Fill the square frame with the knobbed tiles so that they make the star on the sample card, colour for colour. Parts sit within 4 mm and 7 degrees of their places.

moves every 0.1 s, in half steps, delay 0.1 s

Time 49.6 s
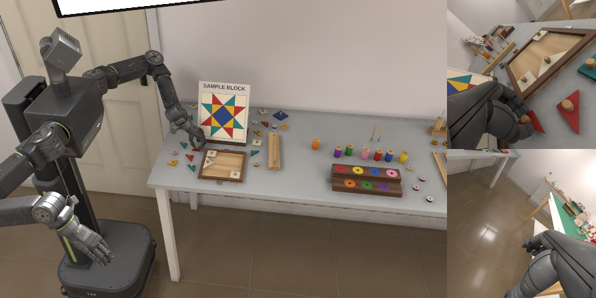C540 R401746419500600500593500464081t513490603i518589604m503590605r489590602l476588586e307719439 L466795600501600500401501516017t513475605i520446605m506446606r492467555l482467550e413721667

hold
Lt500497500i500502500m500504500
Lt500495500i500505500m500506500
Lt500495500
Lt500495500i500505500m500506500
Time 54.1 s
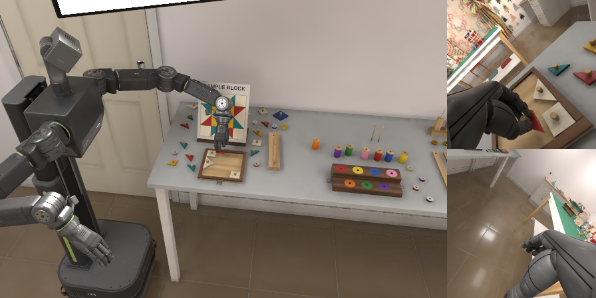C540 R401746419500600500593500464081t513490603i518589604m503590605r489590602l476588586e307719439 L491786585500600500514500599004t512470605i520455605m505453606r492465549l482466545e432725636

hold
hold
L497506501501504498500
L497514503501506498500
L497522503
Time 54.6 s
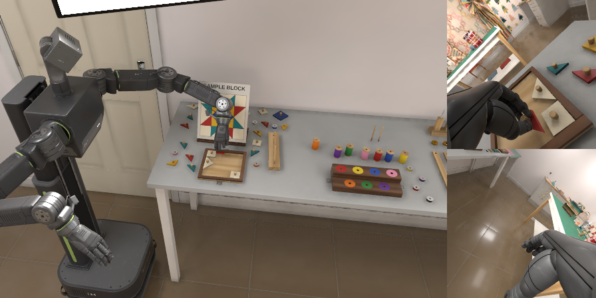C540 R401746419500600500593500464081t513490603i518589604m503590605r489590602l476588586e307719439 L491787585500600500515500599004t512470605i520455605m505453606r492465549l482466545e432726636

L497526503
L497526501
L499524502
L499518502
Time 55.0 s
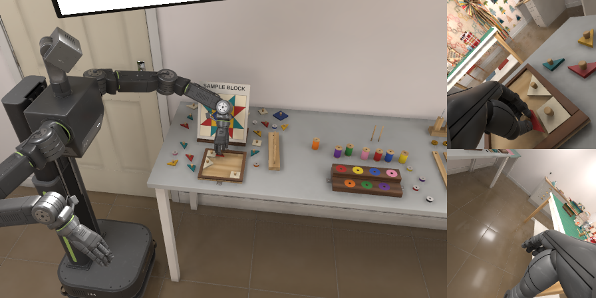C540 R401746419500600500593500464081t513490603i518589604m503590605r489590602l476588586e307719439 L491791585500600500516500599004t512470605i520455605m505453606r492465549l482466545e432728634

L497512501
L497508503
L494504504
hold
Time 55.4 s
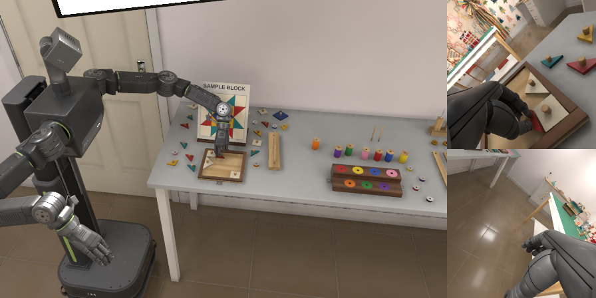C540 R401746419500600500593500464081t513490603i518589604m503590605r489590602l476588586e307719439 L491793585500600500516500599004t512470605i520455605m505453606r492465549l482466545e432730634

L496502505
hold
L497500503
hold
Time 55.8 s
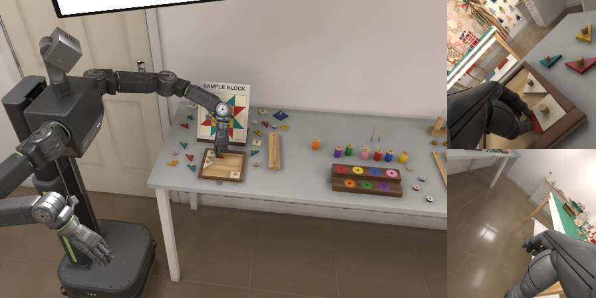C540 R401746419500600500593500464081t513490603i518589604m503590605r489590602l476588586e307719439 L491793585500600500516500599004t512470605i520455605m505453606r492465549l482466545e431730634

hold
hold
Lt500494498i499502499m500504498
Lt500498500i500501500m500501500
Lt500501500i500499500m500499500
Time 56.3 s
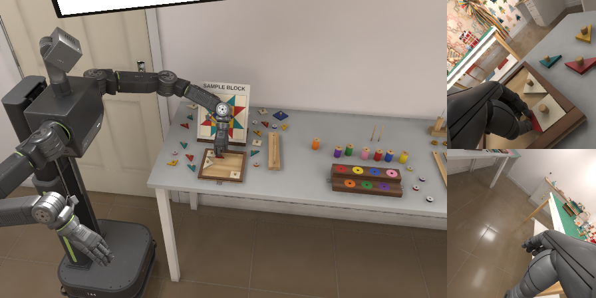C540 R401746419500600500593500464081t513490603i518589604m503590605r489590602l476588586e307719439 L491793585500600500516500599004t512471605i520455605m505453606r492465549l482466545e431730634

Lt500501500i500499500m500499500
Lt500502500i500498500m500498500
Lt500502500i500497500m500497500
Lt500505500i500494500m500494500r500500501l500500501
Lt500503499m500495499r500502503l500501503
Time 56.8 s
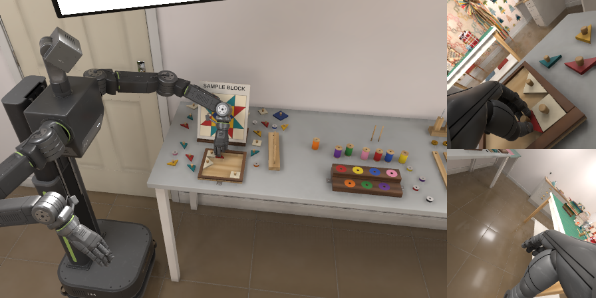C540 R401746419500600500593500464081t513490603i518589604m503590605r489590602l476588586e307719439 L491793585500600500516500599010t512473605i520452605m505449606r492465549l482466545e431730634

Li500496500m500497499r500501504
Li500498501r500501504l500501503
Lr500500502
L497490501i500499500r500500502
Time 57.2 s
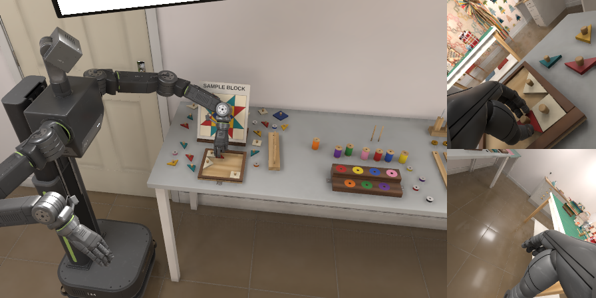C540 R401746419500600500593500464081t513490603i518589604m503590605r489590602l476588586e307719439 L491793585500600500516500599017t512476604i520447606m505446605r492466554l482467549e431730634

L497480501l500500501
L495462502t500500501
L490448505500496500500
L471438508500484500500e482460562
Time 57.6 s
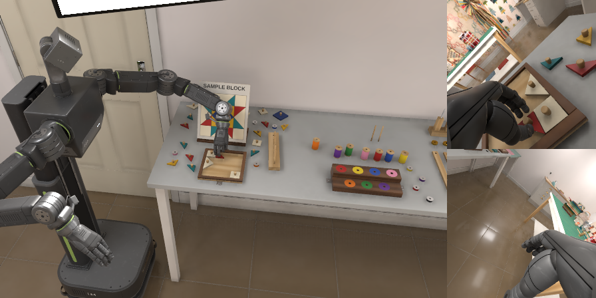C540 R401746419500600500593500464081t513490603i518589604m503590605r489590602l476588586e307719439 L491790585500600500516500599018t512476604i520446605m505446605r492466555l482467549e431727637

L452434513500472500500t500499500e467450590
L432440519498460499500e451448608
L420448524497454501500e437452611
L415456531497450501500e431458604
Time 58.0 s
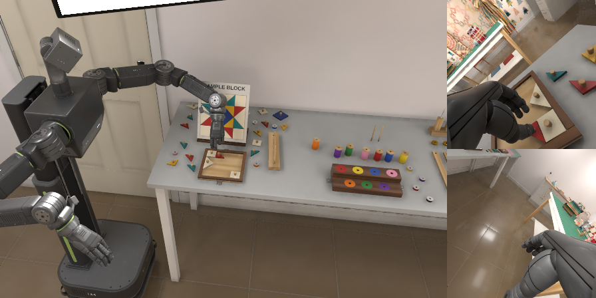C540 R401746419500600500593500464081t513490603i518589604m503590605r489590602l476588586e307719439 L484780587501600501501499600017t512475605i520446605m505446605r492466555l482467550e424719652

L414464539497450503500e428462596
L419472548497450503500
L422478557497450503500
L427482566497450501500
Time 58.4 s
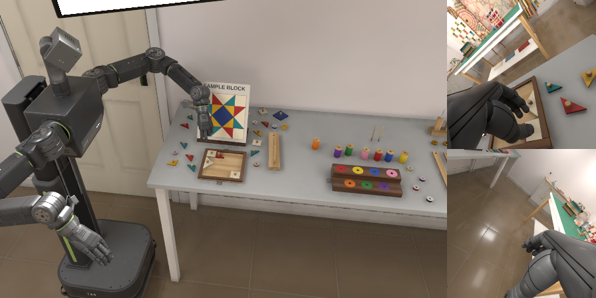C540 R401746419500600500593500464081t513490603i518589604m503590605r489590602l476588586e307719439 L469774595501600500469500595017t512475605i520446605m505446605r492466555l482467550e412713668

L430486574497448501500
L435490578497448501500
L441496584499448502500
L448498587499450502500
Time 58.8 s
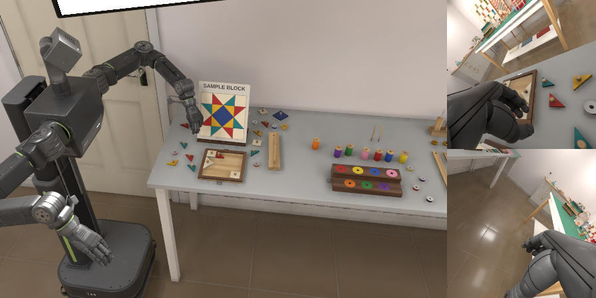C540 R401746419500600500593500464081t513490603i518589604m503590605r489590602l476588586e307719439 L460772605501600499446501584017t512475605i520446605m505446605r492466555l482467550e396713679

L453500591499450502500
L459502593500450500500
L463504595502450501500
L471506596502450501500
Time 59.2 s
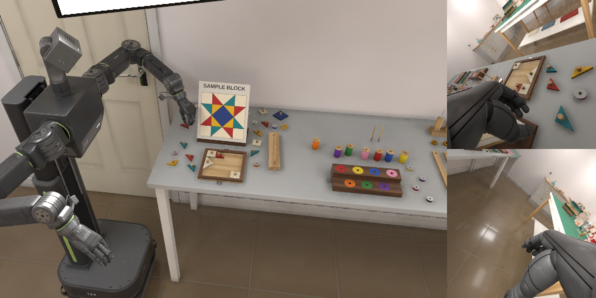C540 R401746419500600500593500464081t513490603i518589604m503590605r489590602l476588586e307719439 L453773620501600499425501566017t512475605i520446605m505446605r492466555l482467550e379716686

L474506597502448501500
L483508599500448500500e422516508
L487508598500448500500
L494510597500450500500
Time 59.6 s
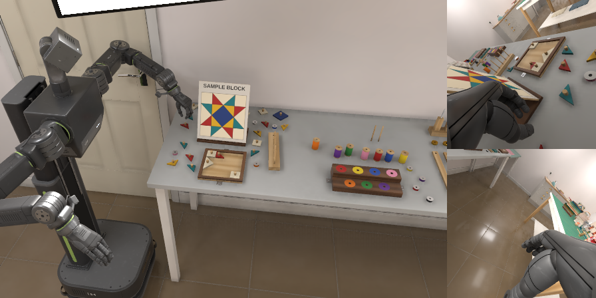C540 R401746419500600500593500464081t513490603i518589604m503590605r489590602l476588586e307719439 L449774636501600499409501542017t512475605i520446605m505446605r492466555l482467550e366718688

L497512595499450502500
L500512597502450501500
L503512596502448501500
L506512595502448501500
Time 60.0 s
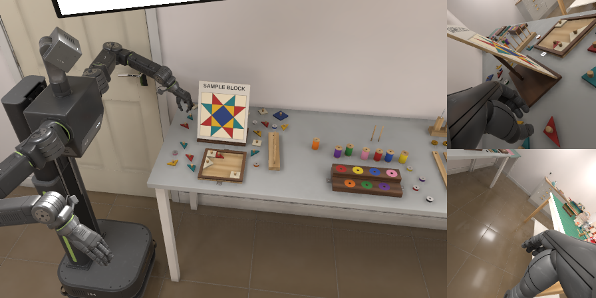C540 R401746419500600500593500464081t513490603i518589604m503590605r489590602l476588586e307719439 L449776651500600499401500515017t512475605i520446605m505446605r492466555l482467550e359719688

L509514592500448500500
L512514591500448500500e494508500
L514514589502448501500
L517514588502448501500
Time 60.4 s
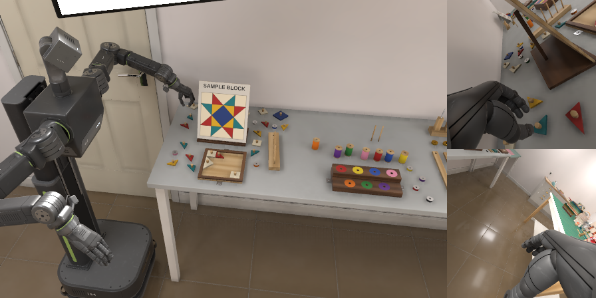C540 R401746419500600500593500464081t513490603i518589604m503590605r489590602l476588586e307719439 L450778666500600499401500485017t512475605i520446605m505446605r492466555l482467550e358720688

L518516586502450501500
L518518585503450499500
L517522582503452499500
L516524569503458499500
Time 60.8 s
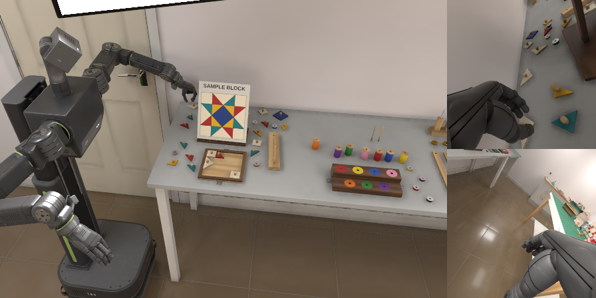C540 R401746419500600500593500464081t513490603i518589604m503590605r489590602l476588586e307719439 L453781680500600499409499458017t512475605i520446605m505446605r492466555l482467550e361719688

L511528554500466500500
L508526535500478500500
L505522521
L501514509503494499500
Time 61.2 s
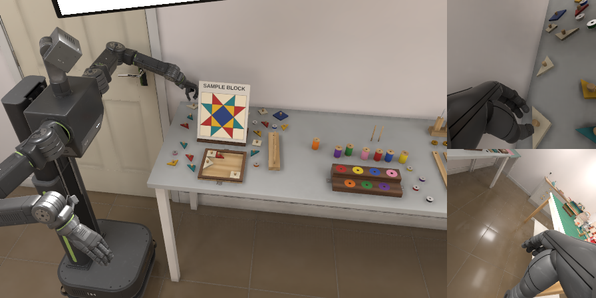C540 R401746419500600500593500464081t513490603i518589604m503590605r489590602l476588586e307719439 L455785689500600499418499443017t512475605i520446605m505446605r492466555l482467550e365719688

hold
hold
L500500500500500500500
hold
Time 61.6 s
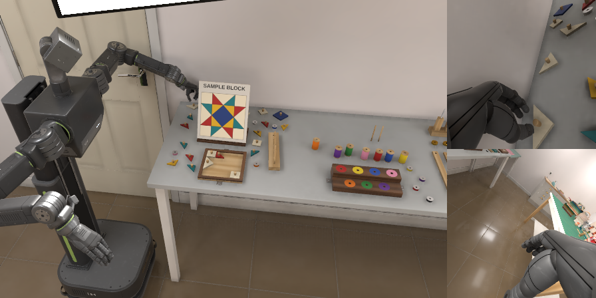C540 R401746419500600500593500464081t513490603i518589604m503590605r489590602l476588586e307719439 L455787690500600500419500441017t512475605i520446605m505446605r492466555l482467550e365718688

hold
hold
L500510500
L501522498
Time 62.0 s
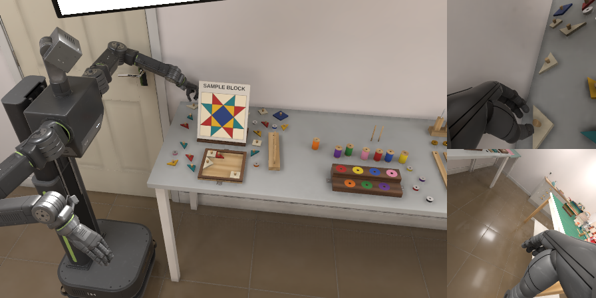C540 R401746419500600500593500464081t513490603i518589604m503590605r489590602l476588586e307719439 L456787690500600500419500441017t512475605i520446605m505446605r492466555l482467550e366718688

L501536498
L501542498
L500538500
L499530502
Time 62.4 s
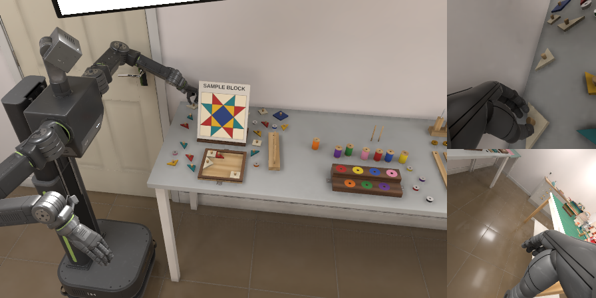C540 R401746419500600500593500464081t513490603i518589604m503590605r489590602l476588586e307719439 L456793689500600500419500441017t512475605i520446605m505446605r492466555l482467550e369718687

L498518499
hold
hold
hold
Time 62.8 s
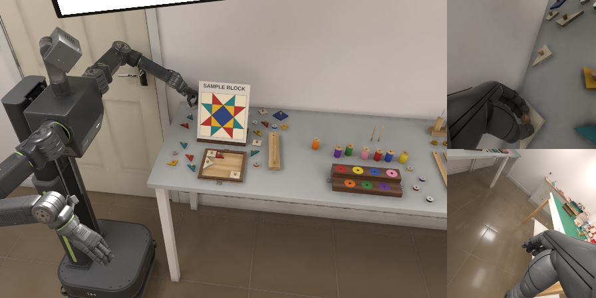C540 R401746419500600500593500464081t513490603i518589604m503590605r489590602l476588586e307719439 L456796689500600500419500441017t512475605i520446605m505446605r492466555l482467550e370718687

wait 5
Lt500494500i500504500m500505500
hold
Lt500494500i500504500
Lt500494500i500504500m500505500
Lt500497500i500504500m500505500
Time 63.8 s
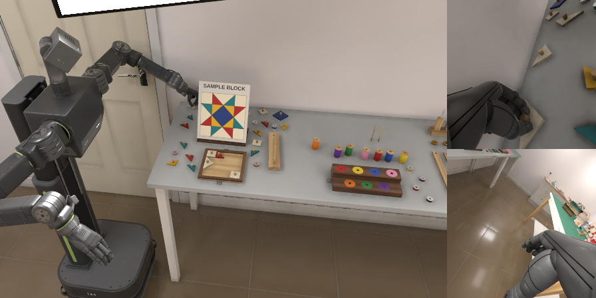C540 R401746419500600500593500464081t513490603i518589604m503590605r489590602l476588586e307719439 L456795689500600500419500441008t512470605i520450605m505450605r492466555l482467550e370718687

Lt500500499i499505500m501500500
Lt501494498i499501500m500502499
Lt501489497i499501499m500503498r500500498l501500498
L498498499t501491498i499500499m500502499
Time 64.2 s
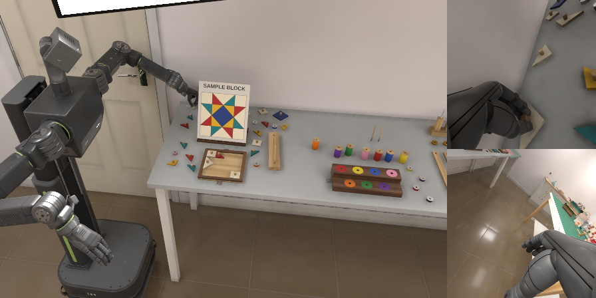C540 R401746419500600500593500464081t513490603i518589604m503590605r489590602l476588586e307719439 L456795689500600500419500441006t513470605i520452606m505451606r492466555l482467549e370718687

L498496499t500493498r500500498
L498492499t500495498i499503499m500503498r500500498l500499498
L500488500
L498478499
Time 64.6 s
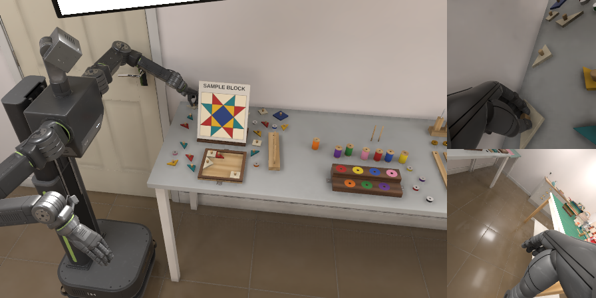C540 R401746419500600500593500464081t513490603i518589604m503590605r489590602l476588586e307719439 L456795689500600500419500441006t513468605i520450605m505450605r492466552l482467547e369718687

L498468499
L497454490501502498500
L494444478500504500500
L490438455500510500500
